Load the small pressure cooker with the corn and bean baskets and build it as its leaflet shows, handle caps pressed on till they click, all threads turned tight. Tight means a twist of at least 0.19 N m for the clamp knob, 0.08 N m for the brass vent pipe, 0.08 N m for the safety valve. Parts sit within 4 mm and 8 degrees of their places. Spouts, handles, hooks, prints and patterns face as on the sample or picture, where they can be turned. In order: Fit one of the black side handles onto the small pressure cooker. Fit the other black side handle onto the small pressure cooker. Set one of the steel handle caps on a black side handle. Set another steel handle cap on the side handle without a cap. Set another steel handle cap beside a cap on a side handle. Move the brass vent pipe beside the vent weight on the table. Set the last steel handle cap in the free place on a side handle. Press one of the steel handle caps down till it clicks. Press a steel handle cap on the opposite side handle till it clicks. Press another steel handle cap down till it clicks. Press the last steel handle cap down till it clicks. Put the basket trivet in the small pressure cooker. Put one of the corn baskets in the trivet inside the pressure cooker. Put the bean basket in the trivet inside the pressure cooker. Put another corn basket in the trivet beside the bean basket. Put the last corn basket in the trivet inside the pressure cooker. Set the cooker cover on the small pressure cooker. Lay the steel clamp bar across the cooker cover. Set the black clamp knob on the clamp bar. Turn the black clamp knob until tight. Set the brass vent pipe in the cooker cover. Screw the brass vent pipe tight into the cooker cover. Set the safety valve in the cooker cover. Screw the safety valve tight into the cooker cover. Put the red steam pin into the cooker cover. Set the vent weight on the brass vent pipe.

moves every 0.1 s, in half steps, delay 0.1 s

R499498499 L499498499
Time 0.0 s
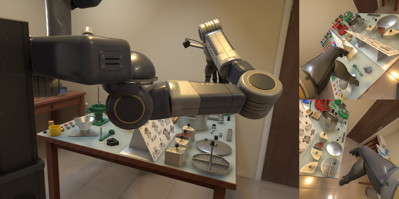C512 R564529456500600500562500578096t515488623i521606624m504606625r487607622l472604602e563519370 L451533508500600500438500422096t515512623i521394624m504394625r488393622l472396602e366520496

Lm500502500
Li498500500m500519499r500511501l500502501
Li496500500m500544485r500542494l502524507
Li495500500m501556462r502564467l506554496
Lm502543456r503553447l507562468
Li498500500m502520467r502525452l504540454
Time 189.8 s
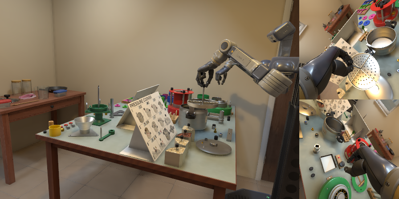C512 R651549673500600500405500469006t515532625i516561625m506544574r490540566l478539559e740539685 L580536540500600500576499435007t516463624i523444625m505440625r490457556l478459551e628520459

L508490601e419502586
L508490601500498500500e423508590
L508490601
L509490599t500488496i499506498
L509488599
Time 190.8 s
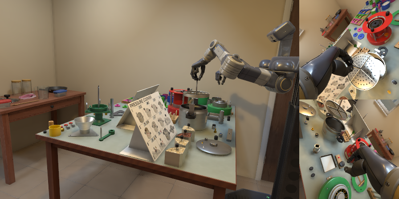C512 R651550673500600500405500469006t515532625i516561625m506544574r490540566l478539559e740539685 L583535596501600499577499436007t515463624i524444625m505440625r490457556l478459551e601510505

L504576521e491534514
L504566504e494534500
L501544499
L502522496
L503508497
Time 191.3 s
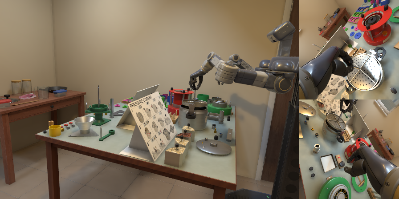C512 R651550673500600500405500469006t515532625i516561625m506544574r490540566l478539559e740539685 L583552604500600500577500436007t515463624i524444625m505440625r490457556l478459551e598517509

hold
hold
hold
hold
Lm501508496
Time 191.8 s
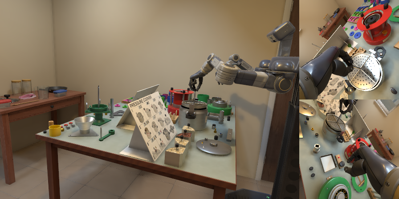C512 R651550673500600500405500469006t515532625i516561625m506544574r490540566l478539559e740539685 L583554604500600500577500436007t515463624i524444625m505440625r490457556l478459551e598518509

L500496494
hold
hold
hold
L504510499501500501500
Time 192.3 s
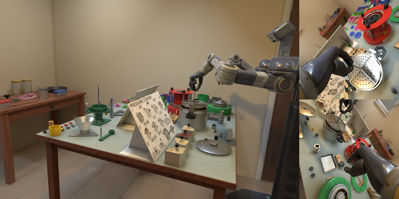C512 R651550673500600500405500469006t515532625i516561625m506544574r490540566l478539559e740539685 L583554603500600500577500436007t515464624i524444625m507440625r490457556l478459551e598518509

L504526499501502504500
L503544497
L500558497e499528493
Re500494500 L500564497e500532492
L503566497e497536494
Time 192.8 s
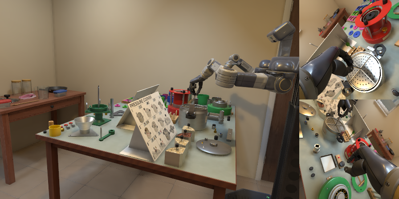C512 R651550673500600500405500469006t515532625i516561625m506544574r490540566l478539559e740539685 L583563604499600500576501435007t515464624i524444625m507440625r490457556l478459551e598523508

L503566497e500536494
L503566497e501536499
L501562499e502534496
L501560499e503534497
L502548496e503530497
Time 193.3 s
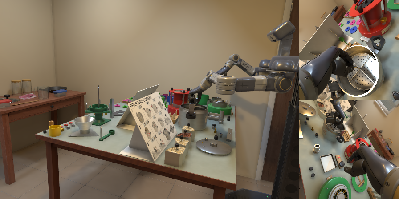C512 R651549673500600500405500469006t515532625i516561625m506544574r490540566l478539559e740538685 L583582604499600500576501435007t515464624i524444625m507440625r490457556l478459551e598533507

L502530496e501516499
L501522499e500508497
L501518499
hold
hold
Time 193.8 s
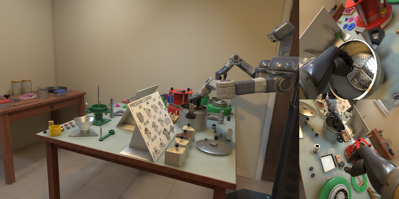C512 R651549673500600500405500469006t515532625i516561625m506544574r490540566l478539559e740539685 L583592604499600500576501435007t515464624i524444625m507440625r490457556l478459551e599538507

hold
Lt502487496m499509496
hold
L500500497t501494498i499502499m500504498
Lt499500500i500501500m501500500
Lt500502500i500498500m500498500
L503500497t500503500i500497500m500497500
Lt500504500i500496500m500496500
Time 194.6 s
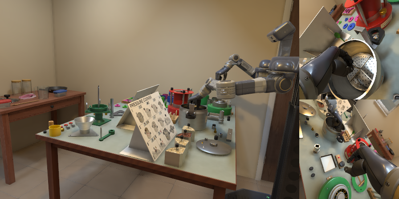C512 R651550673500600500405500469006t515532625i516561625m506544574r490540566l478539559e740539685 L583592604498600500576501435010t515466624i524443625m507438625r490457556l478459551e599538507

Lt500505500i500493500m500495500r500501502l500501502
Lm500497500r500503503l500501504
Lt500503500m499500500r500501505l500501503
Lr500501503l501501505
Lr500499505
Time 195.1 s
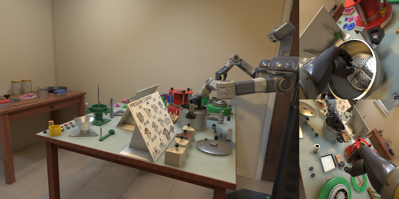C512 R651550673500600500405500469006t515532625i516561625m506544574r490540566l478539559e740539685 L583592603499600500576501435021t515471624i524436625m506434625r490459560l478460555e599538507

Lr500501505l501501504
Lr500501505l500500502
hold
Ll500500501
hold
L500492497t500504500i500495500m500496500
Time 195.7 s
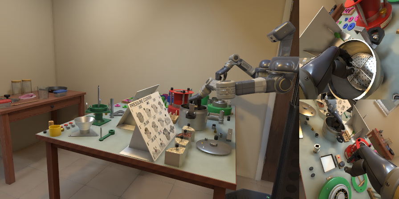C512 R651550673500600500405500469006t515532625i516561625m506544574r490540566l478539559e740539685 L583592604499600500576501435021t515471624i524435625m506435625r490460566l479461559e599538507

L500482497
L501462499500504500500t500504500
L501438499501506499500
L499422490500508500500e499458487
L496414479500512500500e502454476
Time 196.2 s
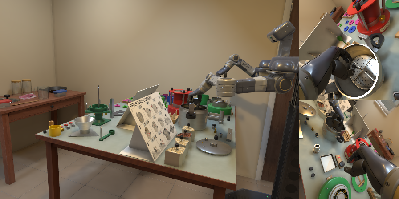C512 R651550673500600500405500469006t515532625i516561625m506544574r490540566l478539559e740539685 L583582603499600501574501433030t515475624i524431625m506431625r490460566l479461560e598534506

L490420460500516500500e507466458
Re499502501 L482438437499516499500e516482438
L474462420500516497500e526494426
L472484410501514499500
L471494406500514500500
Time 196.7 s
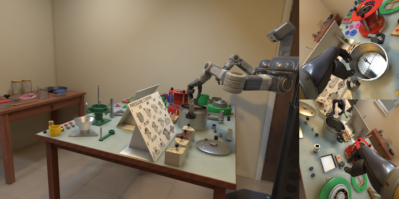C512 R651550673500600500405500469006t515532625i516561625m506544574r490540566l478539559e740539685 L578565588499600501564501423030t515476624i524431625m506431625r490460566l479461560e602526492

L470500405500514500500
L470502405500512500500e544522433
L470502405499512499500e542518443
L470508407499514499500e539526454
L472522413500516500500e539532460
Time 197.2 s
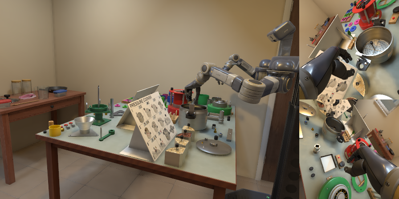C512 R651550673500600500405500469006t515532625i516561625m506544574r490540566l478539559e740539685 L570566562500600501554501416030t515476624i524431625m506431625r490460566l479461560e614533472

L476540423499516501500
L482562440499516501500
L488576462497514500500
L496580482499512499500
L500566494500510500500e508532503
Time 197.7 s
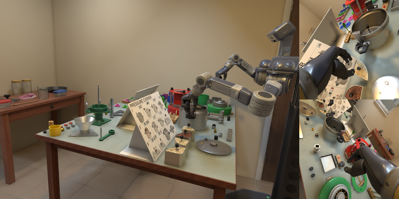C512 R651549673500600500405500469006t515532625i516561625m506544574r490540566l478539559e740539685 L564584546500600500540500408030t515476624i524431625m506431625r490460566l479461560e624548465

L501544499
L503522500
hold
L501500499
hold
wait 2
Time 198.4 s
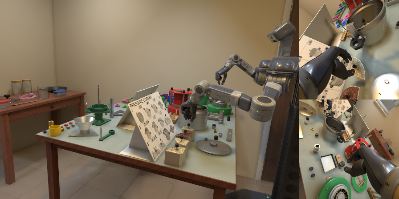C512 R651549673500600500405500469006t515532625i516561625m506544574r490540566l478539559e740539685 L564590546500600500538500408030t515476624i524431625m506431625r490460566l479461560e625550465

hold
L501498501
hold
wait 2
L501508499500502500500
L501518499500504500500
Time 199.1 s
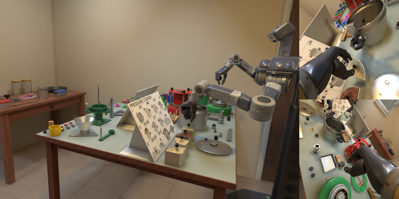C512 R651549673500600500405500469006t515532625i516561625m506544574r490540566l478539559e740539685 L564591546500600500538500407030t515476624i524431625m506431625r490460566l479461560e625551466

L501528499499506501500
L503534500499506501500
L503530500500506500500
L501520499
L501510499500502500500
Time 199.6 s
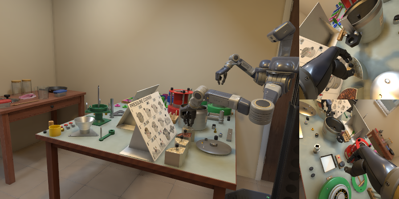C512 R651549673500600500405500469006t515532625i516561625m506544574r490540566l478539559e740539685 L564598546500600500533500406030t515476624i524431625m506431625r490460566l479461560e625555467

hold
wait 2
Lt500495500i500503500m500504500
hold
Lm500504500
Lt500496500i500503500m500504500
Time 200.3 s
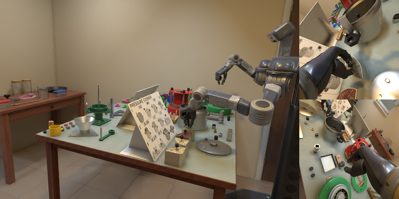C512 R651549673500600500405500469006t515532625i516561625m506544574r490540566l478539559e740539685 L564599546500600500533500406023t515471624i524433625m506435625r490460566l479461560e625555467

Lt500497500m500504500
Lt500497500i500503500m500504500
Lt500497500i500503500m500504500
Lt500497500m500504500
Lt500496500i500503500m500504500
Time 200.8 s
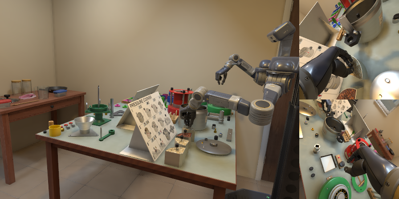C512 R651549673500600500405500469006t515532625i516561625m506544574r490540566l478539559e740539685 L564599546500600500533500406014t515468624i524437625m506440625r490460566l479461560e625555467

Lt500501500i500503501m500504500
Lm500499500
Li500504501
Li500506500
Li500507500
Li500507499
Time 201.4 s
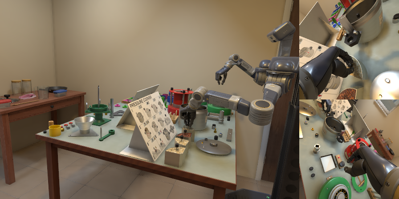C512 R651549673500600500405500469006t515532625i516561625m506544574r490540566l478539559e740539685 L564599546500600500533500406013t515469624i524442626m506440625r490460566l479461560e625555467

Lt500497500i499502499m500502500
Lt501492498i498503498m500504499r500500498l500500498
Lt501493498r500500497l501500497
Lt501493498
Lt501493498i499505498m500503498r500500497l501499497
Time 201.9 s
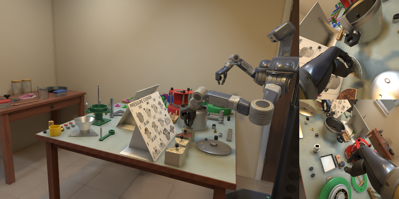C512 R651549673500600500405500469006t515532625i516561625m506544574r490540566l478539559e740539685 L564599546500600499533499406009t515467624i523445625m506441625r490460565l479461558e625555467

Lt501492498m500504498r500500497
Ll500500498
Lr500500497l500500498
L501492499l500500498
L501480499
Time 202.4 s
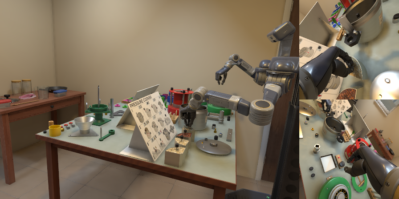C512 R651549673500600500405500469006t515532625i516561625m506544574r490540566l478539559e740539685 L564599546500600499533499406008t515467624i523446625m506442625r490460560l479460554e625555467

L503458500t500492497r500499497l500499498e493476496
L503434500e489462494
L501414499t500490497m500505498l500499498e485456495
L503402500t501489497i499505498r499499499l500499499e483450497
L503398500t501488496i499506498m500506497e482448501
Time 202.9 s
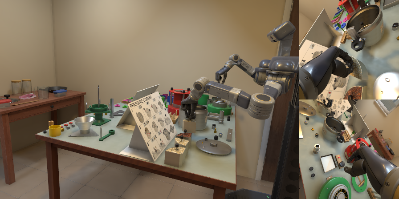C512 R651550673500600500405500469006t515532625i516561625m506544574r490540566l478539559e740539685 L564583546500600500533500406008t515466624i523446625m506442625r490459557l478459551e623548466

L501398499500498500500r499498499e482448504
L503398500t501487496m499507497e483446505
L504400502e483442508
L510406513e484440510
L518414530
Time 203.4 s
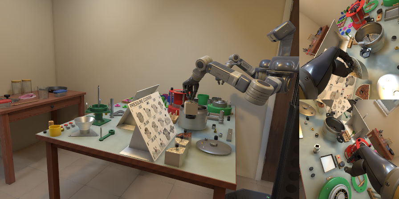C512 R651550673500600500405500469006t515532625i516561625m506544574r490540566l478539559e740539685 L564555546500600500534500406007t515465624i524447625m506441625r490458556l478458551e619533467

L527432552
L535456569
L541476580e474468536
L543490586e474472539
L545498587501498501500e474478542
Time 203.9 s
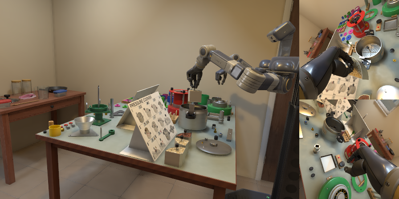C512 R651549673500600500405500469006t515532625i516561625m506544574r490540566l478539559e740539685 L574542567500600499534499406006t515465624i524447625m506441625r490457556l478458551e611520476

L545500587t500489497m500508496e472482549
L546500589e470480559
L546500589e473476562
L543500586e476474567
L543500583t501487496m500508496e479480567
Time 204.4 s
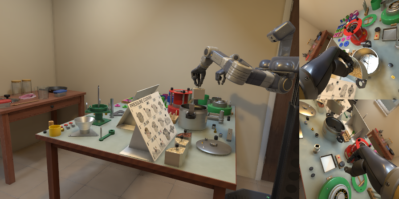C512 R651550673500600500405500469006t515532625i516561625m506544574r490540566l478539559e740539685 L585543589500600499534500406007t514465624i524447625m506441625r490457556l478458551e605515489

L541510577e481488567
L537526567500498500500e485498559
L529544553e488508545
L519560532e491520525
L511558514e493528510
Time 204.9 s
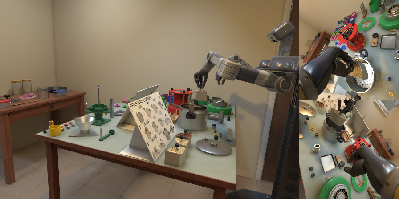C512 R651550673500600500405500469006t515532625i516561625m506544574r490540566l478539559e740539685 L594551609500600499535499406006t514465624i524447625m506441625r490457556l478458551e600512506

L506540503e496522501
L503520497e499510499
L502506496
hold
hold
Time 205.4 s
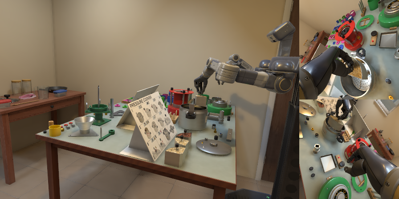C512 R651549673500600500405500469006t515532625i516561625m506544574r490540566l478539559e740539685 L595560610500600499535499406006t514465624i524447625m506441625r490457556l478458551e599516507

L504506496503506503500
L507518496506512506500
L506536494
L504552496
L503562497e497532494
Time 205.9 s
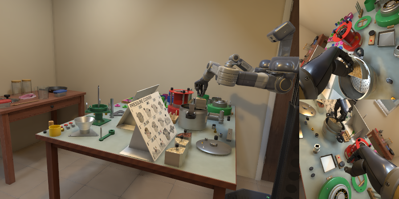C512 R651549673500600500405500469006t515532625i516561625m506544574r490540566l478539559e740539685 L596568610497600502530502405006t514465624i524447625m506441625r490457556l478458551e599522505

L501564499i499504499m500509496e499528499
L501566499e499530499
Re497504503 L502562496e501536499
L500548497503500497500e502532496
L499538496504500496500e503530494
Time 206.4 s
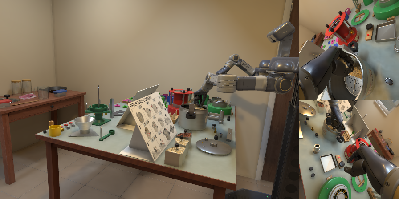C512 R651549673500600500405500469006t515532625i516561625m506544574r490540566l478539559e740539685 L596584610498600502530502405007t515465624i524447625m507441625r490457556l478458551e598529505

L497534494503500494500e503526494
L497532494504500493500e504528493
L494522494e504522493
L494512494e501508499
L500508497498500504500
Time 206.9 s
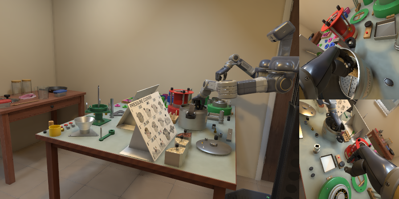C512 R651550673500600500405500469006t515532625i516561625m506544574r490540566l478539559e740539685 L594593609502600505530504405007t515465624i524447625m507441625r490457556l478458551e599537503

L504504499497500506500
L508502500496500507500
L510502502498500507500
L507500502
L503498500499500501500
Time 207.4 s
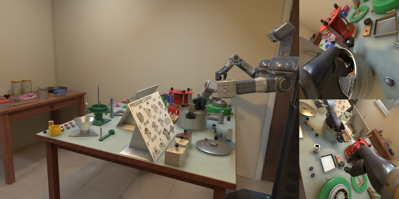C512 R651550673500600500405500469006t515532625i516561625m506544574r490540566l478539559e740539685 L595595610497600503530503405007t515465624i524447625m507441625r490457556l478458551e599536505

hold
hold
hold
L502498496
hold
L502500493
